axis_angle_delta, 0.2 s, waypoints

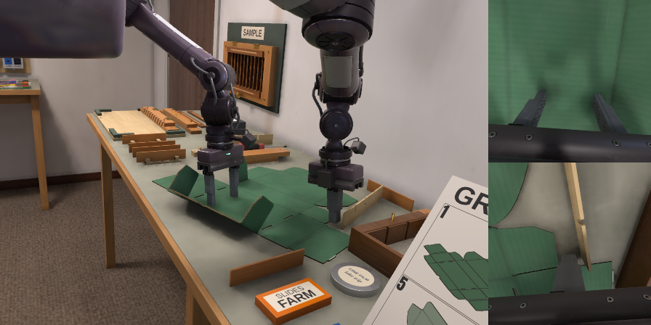R 576 -200 22, 1 -14 -99, 1 -99 14, 0. L 465 46 16, 0 -14 -99, -100 -2 0, 65. Base. Camera -148 -599 394, 69 65 -31, 70 -71 7

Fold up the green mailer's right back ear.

right position: 0.0 0.0 -0.1; rotation: 0.08 1.00 -0.05 0.1
left position: -0.3 0.1 -1.2; rotation: 0.04 0.40 -0.91 0.4; gripper: 6.6
base: 0.0 0.0 0.0
